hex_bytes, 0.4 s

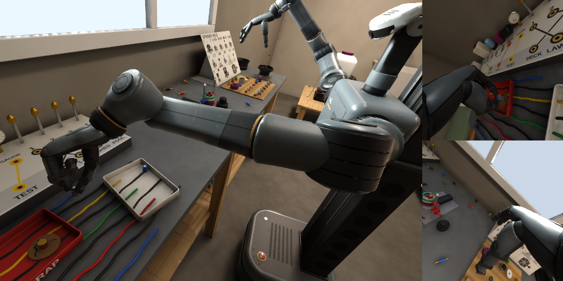R 226 147 1073, 0 100 0, -95 0 31, 96, tips 17 -13 122, 29 106 123, 6 107 125, -18 107 121. L -230 336 279, -4 93 -37, 96 13 24, 0, tips 15 -33 123, 24 -55 124, 6 -45 63, -14 -43 56. Base. Camera 442, 8 57 82, 99 -13 0

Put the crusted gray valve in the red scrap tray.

8008008008008008000008008008008008008008008008008008008005C159FB5F7BF7EF76DFFF800800800800800800800800800800800800800800800
